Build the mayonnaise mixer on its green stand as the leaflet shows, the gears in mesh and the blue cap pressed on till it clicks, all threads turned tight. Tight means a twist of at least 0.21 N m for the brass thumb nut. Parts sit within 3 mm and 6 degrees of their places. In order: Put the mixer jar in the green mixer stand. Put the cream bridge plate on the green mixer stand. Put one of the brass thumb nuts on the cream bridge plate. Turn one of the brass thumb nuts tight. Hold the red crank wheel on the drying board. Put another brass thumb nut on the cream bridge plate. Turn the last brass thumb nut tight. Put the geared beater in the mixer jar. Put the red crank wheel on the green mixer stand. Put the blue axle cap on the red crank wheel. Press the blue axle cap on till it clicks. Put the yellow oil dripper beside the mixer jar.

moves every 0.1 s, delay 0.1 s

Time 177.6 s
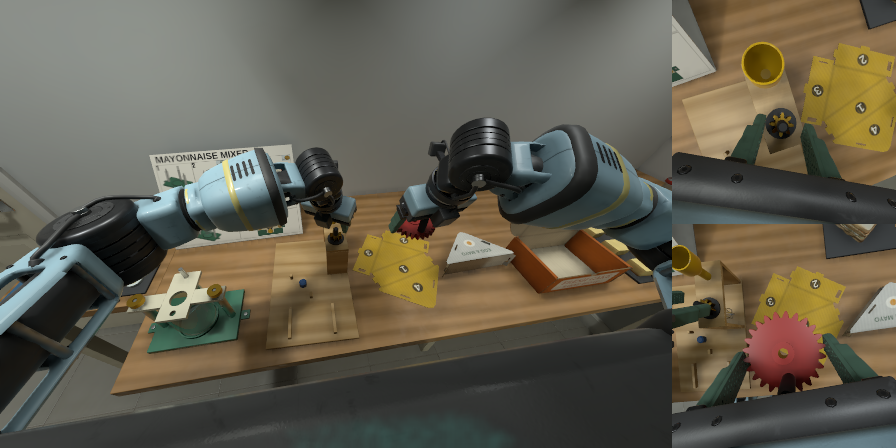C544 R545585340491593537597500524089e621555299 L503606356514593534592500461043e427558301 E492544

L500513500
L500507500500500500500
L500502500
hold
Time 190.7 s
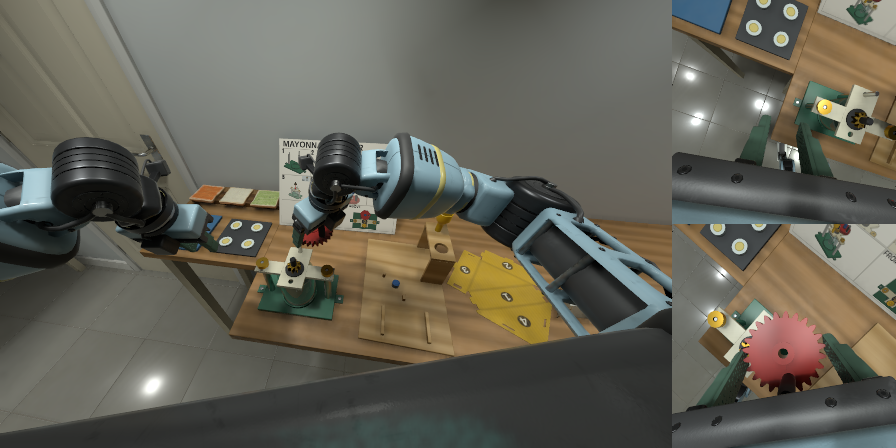C544 R488595342474593525570500572089e577561318 L434586324500594534600499501032e370551264 E492544

R501505500
hold
hold
hold
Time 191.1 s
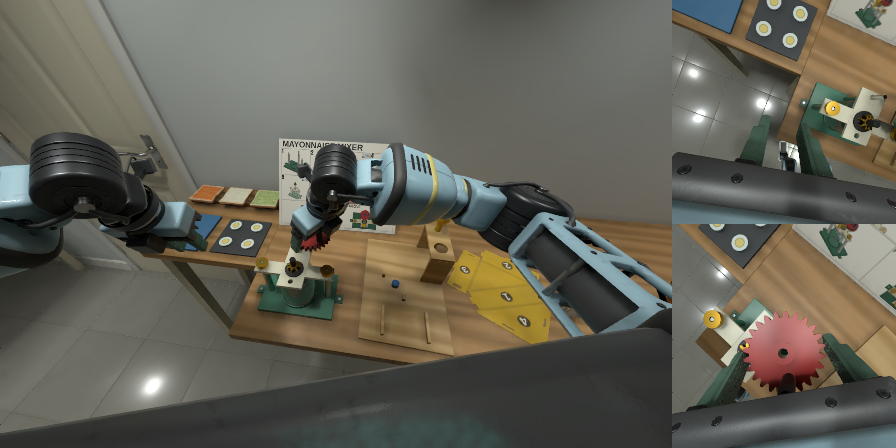C544 R488598342473593525569500572089e577562318 L432585324499594534600500502032e369550264 E492544

hold
R492501503
R484503505500501501500
R480506506
R481508506500500501500
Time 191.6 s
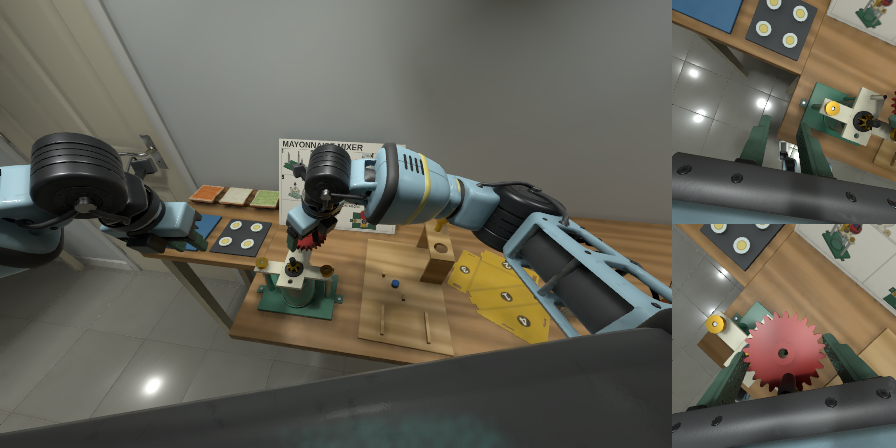C544 R483599344473593525570501571089e572563319 L432585324499594534600500502032e369550264 E492544

R487510504500500501500
R494512502
R499509500 L500500500
hold
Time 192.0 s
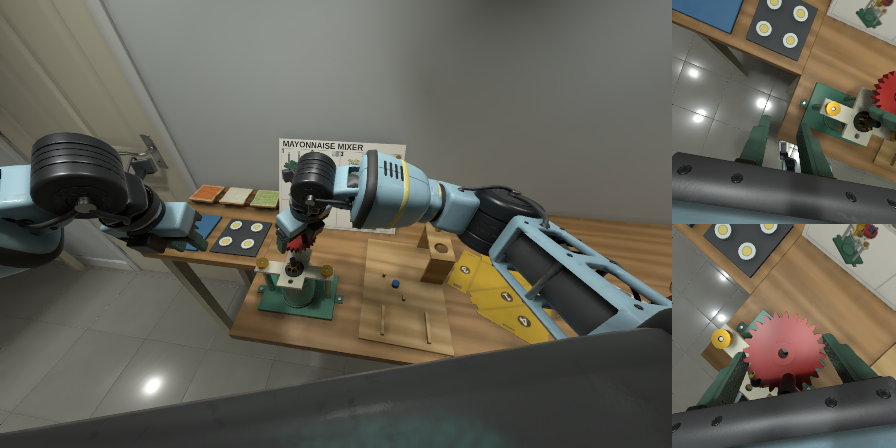C544 R479603345472593525570502571089e569565318 L432585324499594534600500502032e369550264 E492544

hold
hold
R500501500
R500503500499500500500
R500505500
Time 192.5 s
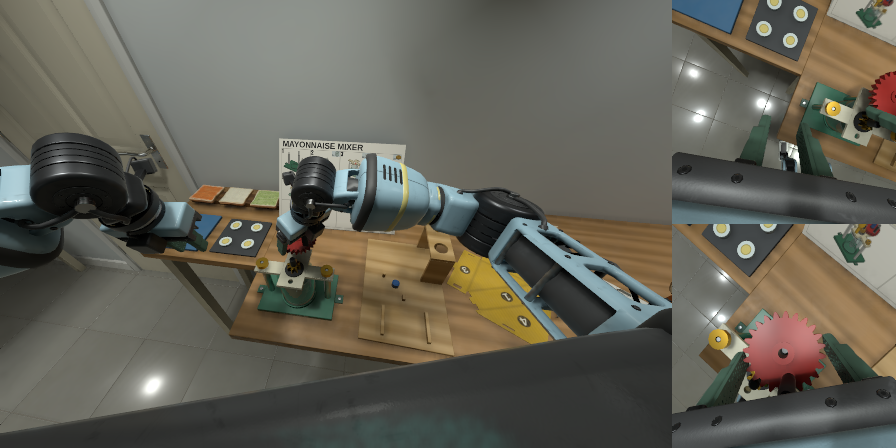C544 R479604345472593525570502571089e569565318 L432585324499594534600500502032e369550264 E492544

R500506500
R500505500
R500505500
R500505500
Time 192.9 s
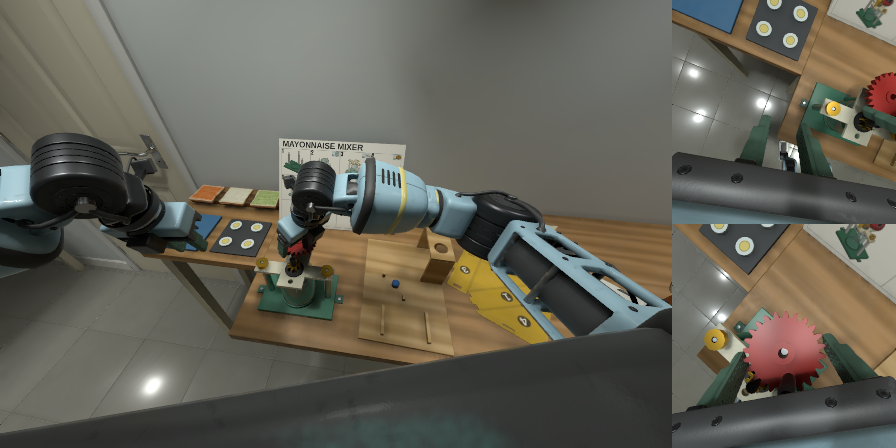C544 R479607345472593524570502571089e569566318 L432585324499594534600500502032e369550264 E492544

R500505500
R500505500
R500506500
R500506500
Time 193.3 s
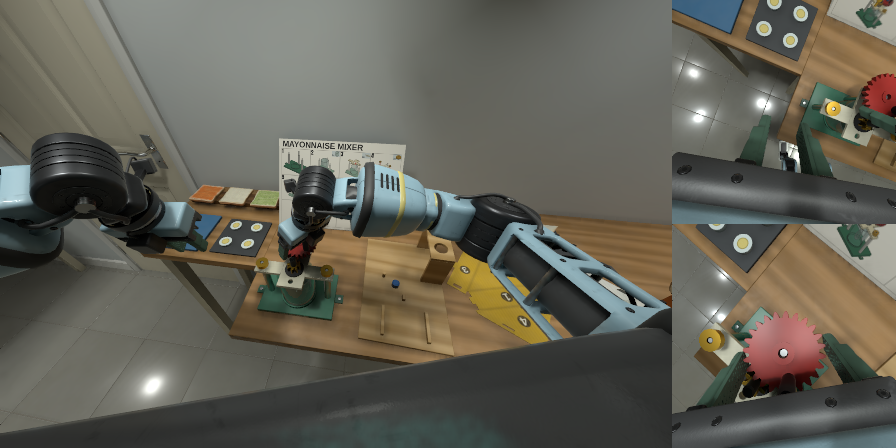C544 R479610345472593524570502571089e569568318 L432585324499594534600500502032e369550264 E492544

R500505500
R500505500
R500505499
R500505499
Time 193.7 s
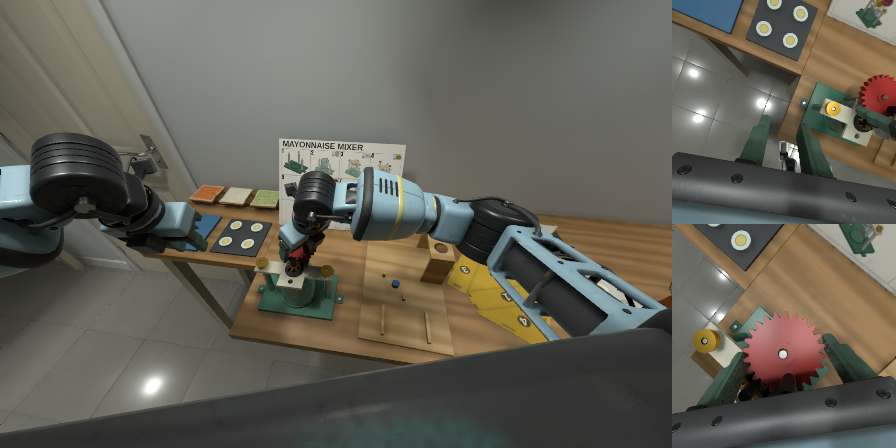C544 R479612345472593525570502571089e569569317 L432585324499594534600500502032e369550264 E492544

R500505500
R500505500
hold
hold
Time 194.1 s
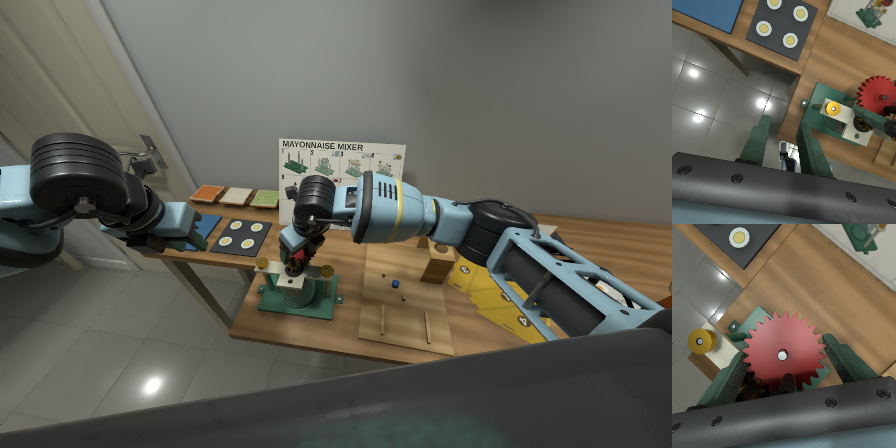C544 R479613345472593525570502571089e569570317 L432585324499594534600500502032e369550264 E492544

R500501500500500500519
hold
hold
hold
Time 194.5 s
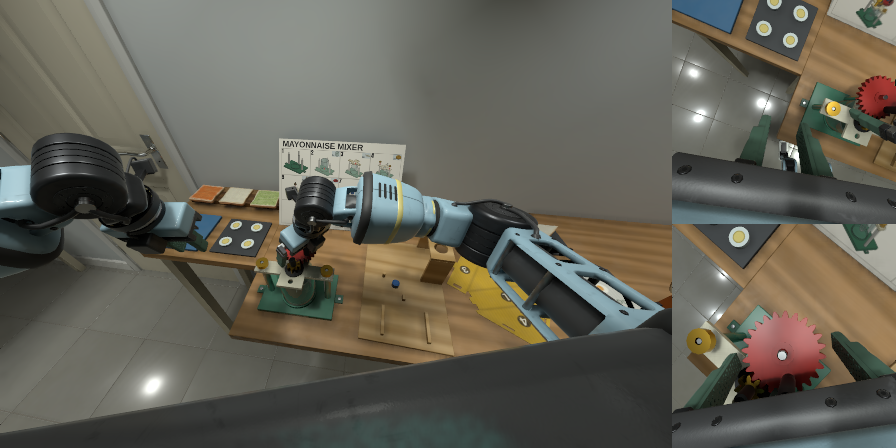C544 R479613345472593525570502571108e569570317 L432585324499594534600500502032e369550264 E492544

R499494500
R499484500
R501471500
R503460500499501500500
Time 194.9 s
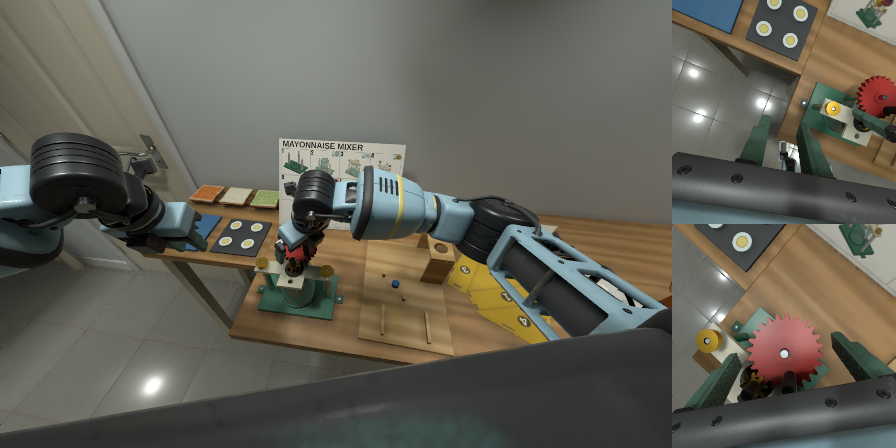C544 R479607345472593525570502571108e569567318 L432585324499594534600500502032e369550264 E492544

R513462499498504499490
R529477497496507497500
R541496495494510496482
R545513495493511496500
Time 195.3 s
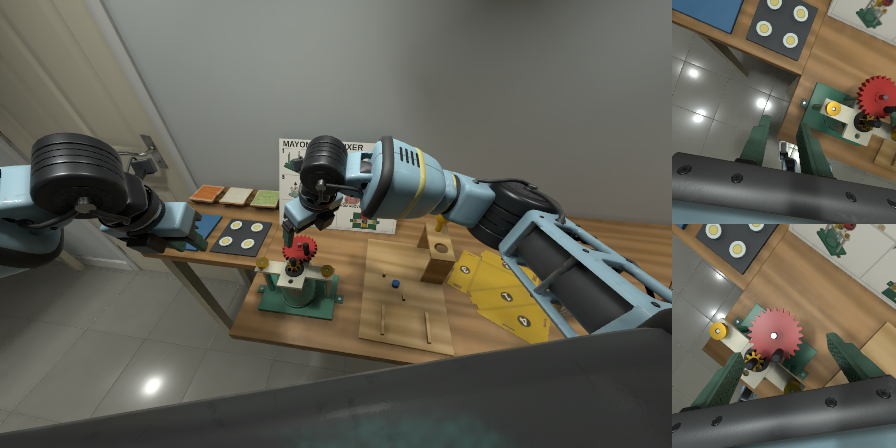C544 R492597343479595521578504562088e576561319 L432585324499594534600500502032e369550264 E492544

R546523494493511496491
R545525494494511496500
R544524494494511496490
R545524494493511496500
